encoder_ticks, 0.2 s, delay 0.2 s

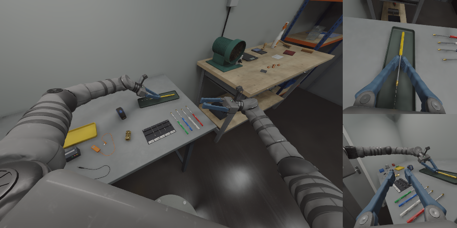R joints 49 22 -43 59 -72 104 -114, 570 -26 172, -28 95 11, 95 29 -13, 30. L joints 74 50 -92 63 -57 48 -81, 716 303 29, 45 -62 -65, -81 -59 0, 3. Camera 96 21 575, 65 18 -74, 27 -96 0
2611,2298,1564,2722,1223,3226,756,30,2888,2614,1001,2762,1395,2598,1126,3

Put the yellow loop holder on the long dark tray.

2611,2298,1564,2722,1223,3226,756,30,2880,2613,1005,2758,1399,2596,1119,13
